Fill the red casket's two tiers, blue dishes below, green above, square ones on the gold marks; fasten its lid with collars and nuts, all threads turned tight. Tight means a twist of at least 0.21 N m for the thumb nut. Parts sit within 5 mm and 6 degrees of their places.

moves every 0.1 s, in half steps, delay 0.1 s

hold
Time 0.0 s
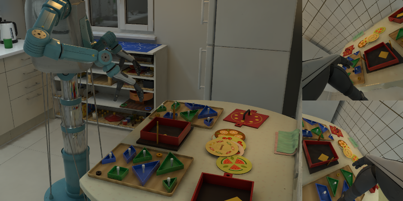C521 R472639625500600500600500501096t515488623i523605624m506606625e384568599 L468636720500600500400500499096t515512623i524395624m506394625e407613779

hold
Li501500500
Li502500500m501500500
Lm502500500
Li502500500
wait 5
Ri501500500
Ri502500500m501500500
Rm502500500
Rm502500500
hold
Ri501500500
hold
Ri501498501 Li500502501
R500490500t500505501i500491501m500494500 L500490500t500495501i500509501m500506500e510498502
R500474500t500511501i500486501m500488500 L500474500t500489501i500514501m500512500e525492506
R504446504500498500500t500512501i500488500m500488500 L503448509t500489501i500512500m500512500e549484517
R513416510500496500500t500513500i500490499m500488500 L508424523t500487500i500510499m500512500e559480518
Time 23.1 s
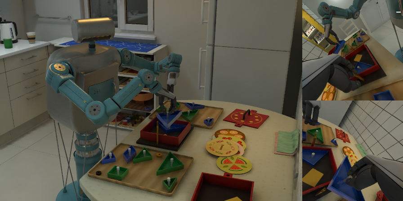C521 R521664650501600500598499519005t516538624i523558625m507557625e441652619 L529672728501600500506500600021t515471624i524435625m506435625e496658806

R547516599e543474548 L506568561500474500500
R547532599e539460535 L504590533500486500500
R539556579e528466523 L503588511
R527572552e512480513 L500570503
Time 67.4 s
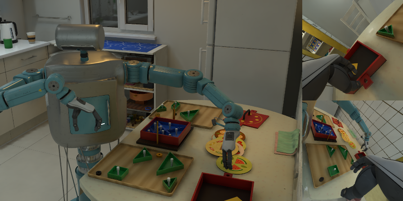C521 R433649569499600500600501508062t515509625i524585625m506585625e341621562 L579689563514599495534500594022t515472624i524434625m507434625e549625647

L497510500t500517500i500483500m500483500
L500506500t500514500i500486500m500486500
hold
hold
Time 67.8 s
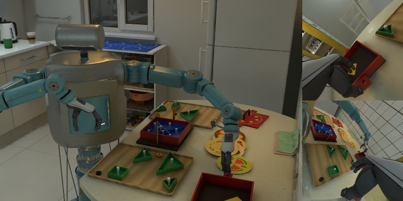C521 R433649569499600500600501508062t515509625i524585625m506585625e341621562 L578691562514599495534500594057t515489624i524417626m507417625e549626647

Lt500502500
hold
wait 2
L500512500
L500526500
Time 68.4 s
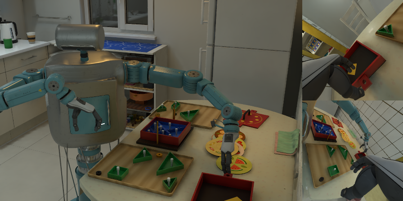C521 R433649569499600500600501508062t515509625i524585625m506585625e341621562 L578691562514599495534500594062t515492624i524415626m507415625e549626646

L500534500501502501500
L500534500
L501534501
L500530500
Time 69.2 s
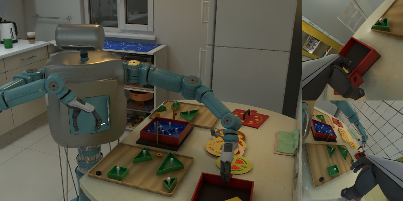C521 R433649569499600500600501508062t515509625i524585625m506585625e341621562 L578702562513599496535500594062t515492624i524415626m507415625e547632643

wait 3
Lt500494500i500505500m500505500
hold
Lm500505500
Lt500496500i500505500m500505500
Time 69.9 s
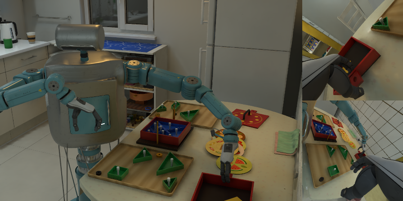C521 R433649569499600500600501508062t515509625i524585625m506585625e341621562 L578703562513599496535500594053t515487624i524419626m507419625e547632643

Lt500496500i500505500m500505500
Lt500496500i500505500m500505500
Lt500496500i500505500m500505500
Lt500496500i500506500m500505500
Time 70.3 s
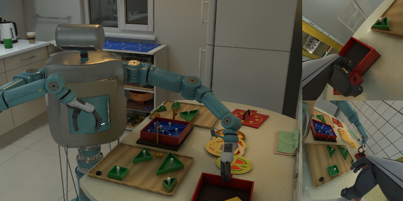C521 R433649569499600500600501508062t515509625i524585625m506585625e341621562 L578703562513599496535500594044t515483624i524425626m507425625e547632643

Lt500496500i500501500m500501500
Lt500495499i499503499m500503499
Lt501482496i499508498m500508497
Lt502471492i498515496m499514495
Lt503469491i498517496m499516495
Lt503469491i498518496m499517495
Li498517496
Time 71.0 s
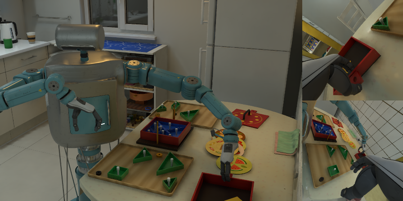C521 R433649569499600500600501508062t515509625i524585625m506585625e341621562 L578703562513599496535500594037t515480624i524428625m506428625e547632643

Lt503468490
Lm499515495
L500498500
L500484500
L500464500
L500434500
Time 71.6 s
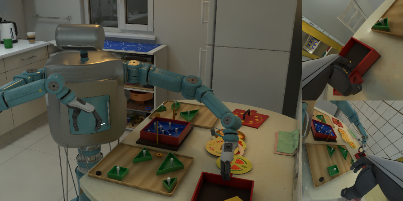C521 R433649569499600500600501508062t515509625i524585625m506585625e341621562 L578700562513599496535499594037t514480624i524427625m506427626e548631644

L500408500e512452524
L497392500m500517493e512446524
L490388501496504501500e511452526
L467398504496512501500e509460530
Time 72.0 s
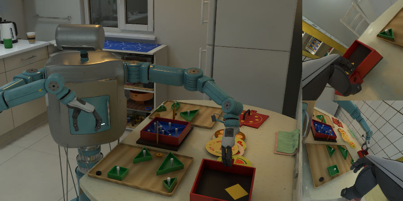C521 R433649569499600500600501508062t515509625i524585625m506585625e341621562 L577679563514599496536499593037t514479624i524427626m506427626e550620649

L442410509496522504500e509468530
L419430514496532504500e509480533
L405450513494538503500e508490531
L395468515496540504500e505494526
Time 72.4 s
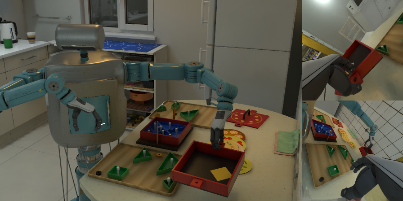C521 R433649569499600500600501508062t515509625i524585625m506585625e341621562 L562664565512599492554501584037t514479624i524427626m507427626e552615655

L392476515494542506500e504496516
L391486516494544506500e503500509
L391494516496544507500e500500506
L391498516496544507500t505469491m499518493
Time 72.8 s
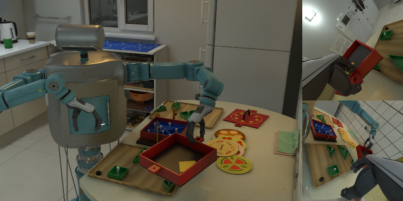C521 R433649569499600500600501508062t515509625i524585625m506585625e341621562 L542661567507599487574503567037t514479624i524427626m507426626e552615658

L389498517496544507500
L389500515498544507500
L391498513498542507500
L395498515498542507500
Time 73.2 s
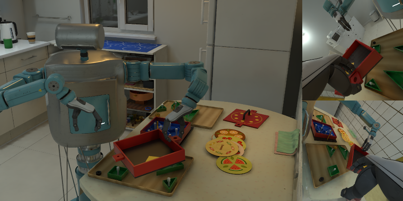C521 R433649569499600500600501508062t515509625i524585625m506585625e341621563 L519661570500599485591506540037t514479624i524427626m506427626e552615655

L402498516497540508500e492500466
L416498511498534507500e492498469
L435498507500526506500e492502472
L456498506500518506500e493498481
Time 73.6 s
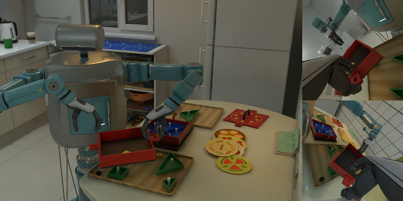C521 R433649569499600500600501508062t515509625i524585625m506585625e341621562 L498661573493599485599509513037t514479624i524427626m506427626e550615647

L473498506498510504500e496500490
L486498503498504504500
hold
hold
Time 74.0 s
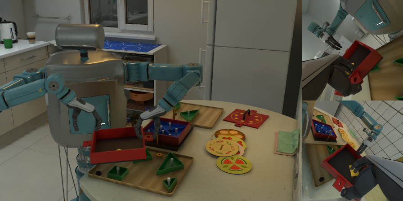C521 R433649569499600500600501508062t515509625i524585625m506585625e341621562 L494661574491599485599510508037t514479624i524427626m506427626e549615645

Lt506469491
L501496501500500506500
hold
hold
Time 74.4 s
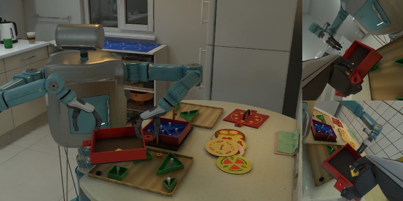C521 R433649569499600500600501508062t515509625i524585625m506585625e341621562 L494661574490598485599511508037t516479624i524427626m506427626e549615645

hold
B500500502
B499500508
B498501517
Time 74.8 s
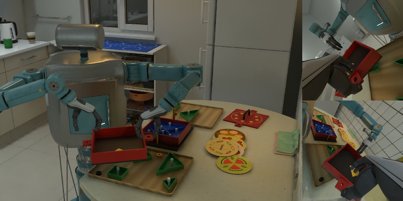C521 R433649569499600500600501508062t515509625i524585625m506585625e341621562 L495661574490598485599511508037t516480624i524427626m506427626e549616646

B497501527
Lt503469491 B496501535
L500498500 B496501543
B495502550
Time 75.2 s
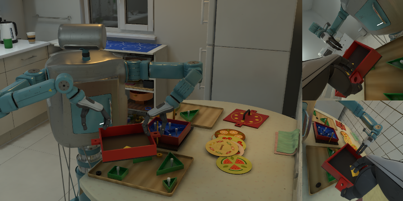C521 R443649573499600500598501517062t515509625i524585625m506585625e350621558 L503661583491598484598511517037t516480624i524427626m506427626e551616657

B495502557
B494502563
B493502569
B492502573
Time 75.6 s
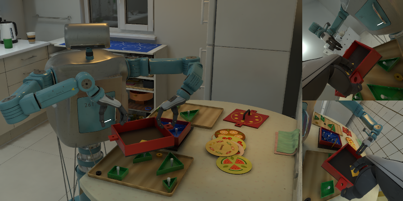C521 R460649582499600500594501535062t515509625i524585625m506585625e370621551 L518661604494598483593511535037t516480624i524427626m506427626e551616683

B492502576
B492502578
B493502580
B493502580
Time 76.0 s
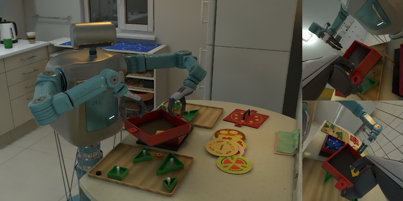C521 R482649602499600499581501559062t515509625i524585625m506585625e407621548 L532661638499598482580511558037t516480624i524427626m506427626e542616728

Lt502469491 B492502579
B492502578
B492502575
B493502571
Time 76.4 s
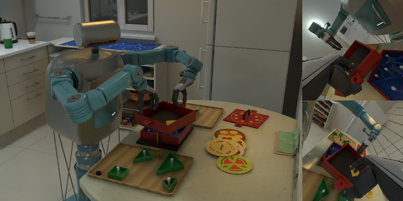C521 R497649624499600499565501576062t515509625i524585625m506585625e437621554 L537661671504598482564511576037t514480624i524427626m506427626e524616760

B494502567
B494502561
B494502555
B495502548
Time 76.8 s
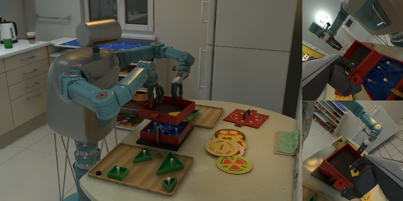C521 R504649641500600499551501586062t515509625i524585625m506585625e454621561 L535661695506598483550511586037t514480624i524427626m506427626e510616778

B496501540
B497501531
B498501523
L500498500499500501500 B499500515
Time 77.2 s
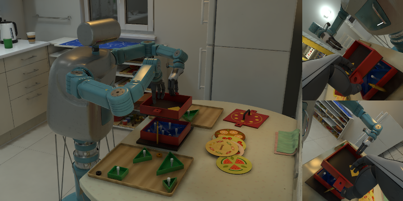C521 R507649654500600499540501592062t515509625i524585625m506585625e470621570 L532661711508598484539511591037t514480624i524427626m506427626e494616793

hold
hold
hold
hold
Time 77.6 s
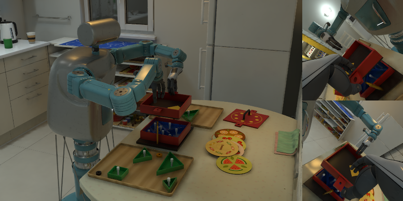C521 R507649655500600499539501592062t515509625i524585625m506585625e471621570 L531661712508598485539511592037t514480624i524427626m506427626e493616794

Lt505469491m499518492
hold
hold
R499508499 L499504496496500501500
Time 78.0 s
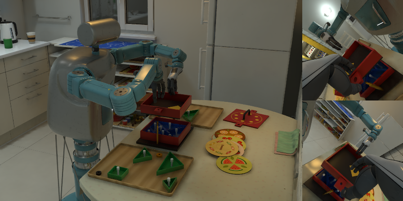C521 R507649655500600499539501592062t515509625i524585625m506585625e471621570 L531661712508598485539511592037t515480624i524427626m506427626e493615793

R500520497 L500510492494500503500
R500538494 L500516489493500501500
R499554490 L500518489493500501500
R499560490500502500500 L497520489494500503500
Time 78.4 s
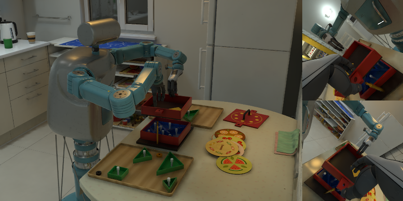C521 R508655654500600499539501592062t515509625i524585625m506585625e470623570 L531664710508598482538513591037t515480624i524427626m506427626e493617793

R499556490 L499524490494500503500
R499546493 L500530494
R499538496501500499500 L500534500
R499532499 L500526500
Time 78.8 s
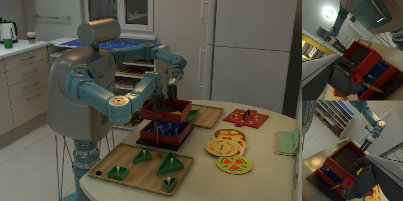C521 R507666653500600500540500592062t515509625i524585625m506585625e466631567 L531671709507598481538515591037t515480624i524427626m506427626e494621792

R499528499 L500518500
R500526500 L500508500
R500526500
R500522500
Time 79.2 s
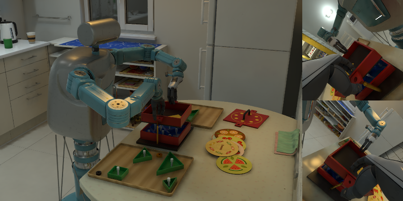C521 R507672653500600500540500592062t515509625i524585625m506585625e465634567 L531674709507598481538515591037t515480624i524427626m506427626e494622792

R500514500 Lt502469491
R500506500
hold
hold
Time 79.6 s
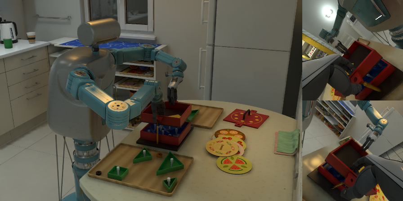C521 R507674653500600500540500592062t515509625i524585625m506585625e465635567 L531674709507598481538515591037t514480624i524427626m506427626e494622792

Rt500504500i500497500m500497500
Rt500506500i500495500m500495500
Ri500495500
Rt500504500i500495500m500495500
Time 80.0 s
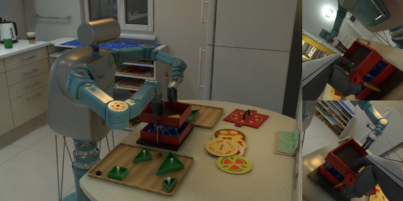C521 R507674653500600500540500592053t515513625i524581625m506581625e465635567 L531674709507598481538515591037t514480624i524427626m506427626e494622792

Rt500504500i500495500m500495500
Ri500495500m500495500
Rt500504500i500495500m500495500
Rt500504500i500495500m500496500
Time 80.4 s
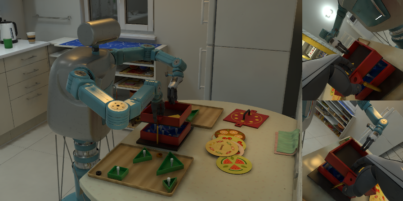C521 R507674653500600500540500592044t515517625i524576625m506576625e465635567 L531674709507598481538515591037t514480624i524427626m506427626e494622792

Rt500504500i501500500m500501500
Rt500504500i500501500m500501500
Ri500498500m500498500
Rt501509498i499493499m500494499
Rt501514497i499490498m500491498
Rt501515497
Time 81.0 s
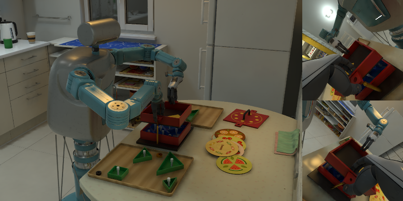C521 R507674653500600500540500592039t515521624i524574625m507574625e465635567 L531674709507598481538515591037t514480624i524427626m506427626e494622792

Rt501515497i499490498m500491498
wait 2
R497504500m499492498 L499500499497502500500
R496506501500502500500 L499502499499502501500
R496506501
Lt505469491
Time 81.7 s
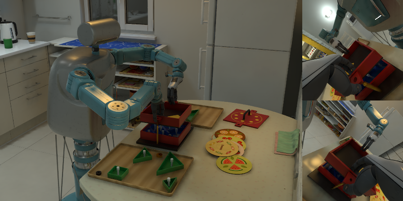C521 R507675653500600500540500592038t515520624i524573625m506574625e465635567 L531674709507598481539515591037t514480624i524427625m506427626e495622792

L499498501
hold
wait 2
L500498500
R500504500 L500502500496500501500
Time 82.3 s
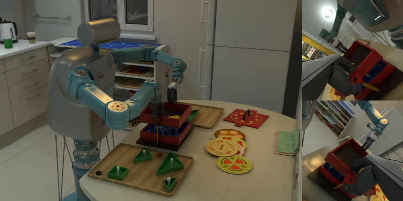C521 R507675653500600500540500591038t515520624i524573625m506574625e465635567 L531674709507598481539515591037t514480624i524427626m506427626e495622792

R500508500 L500506500
R500510500 L500508500
R500510500 L500508500
R499512499 L500508500
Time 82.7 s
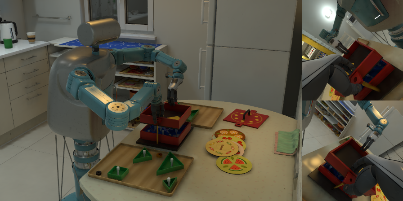C521 R507677653500600500540500591038t515520624i524573625m506574625e465636567 L531676709507598480539515591037t514480624i524427626m506427626e495623792

R499512499 L500508500
R500512500 L500510500
R500512500 L499510501
R500510500 L499508501e501498499
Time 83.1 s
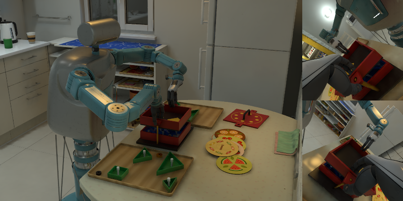C521 R507680653500600500540500591038t515520624i524573625m506574625e464638567 L531679709507598480539515591037t514480624i524427626m506427626e495624791

R499510499 L500508500
R499510499e500496500 L500508500
R500512500499500501500 L500510500
R500510500 L500510500
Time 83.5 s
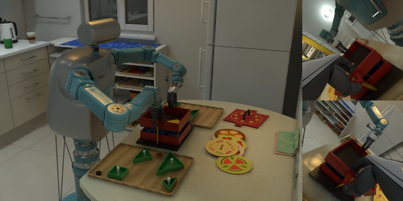C521 R507682653500600500540500591038t515520624i524573625m506574625e464637567 L531681709507598480539515591037t514480624i524427626m506427626e495624791

R500512500 L500510500
R499512499 L500508500
R500512500 L499508501
R500510500 L499508501
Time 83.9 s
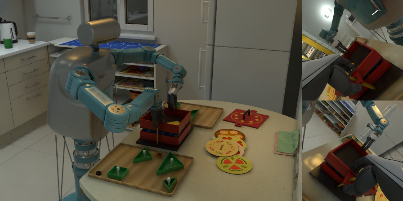C521 R507684653500600500540500591038t515520624i524573625m506574625e464639567 L531684709507598480539515591037t514480624i524427626m506427626e495625791

R500510500 L500510500
R499512499 L500510500
R499512499 L500508500
R500512500 L500508500
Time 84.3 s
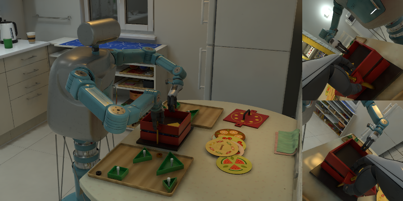C521 R507686653500600500540500591038t515520624i524573625m506574625e464639568 L531686709507598480539516591037t514480624i524427626m506427626e495626790

R500510500 L500508500
R500508500 L500506500
L499504501
hold
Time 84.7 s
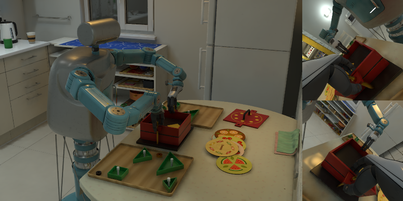C521 R507688653500600500540500591038t515520624i524573625m506574625e463640568 L531687709507598480539516591037t514480624i524427625m506427626e495627790

R500500500 L500498500
hold
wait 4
Rt501512498i499494500m500494499 L500500500500500500500t503477494i499513497m500514494
Rt500504500i500498500m500498500 Lt501492499i500504500m500505499
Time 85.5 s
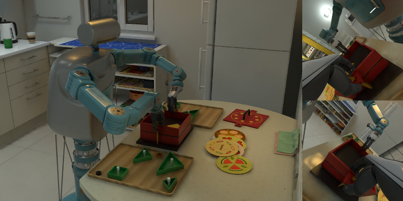C521 R507688653500600500540500591038t515520624i524573625m506574625e463641568 L531687709507598480539516591038t514480624i524427626m506427626e495627790

Rt500499500i500501500m500501500 Lt500501500i500499500m500499500
Rt500499500m500501500 Lt500501500i500499500m500499500
Rt500498500i500502500m500502500 Lt500502500i500498500m500498500
Rt500498500i500502500m500502500 Lt500502500i500498500m500498500
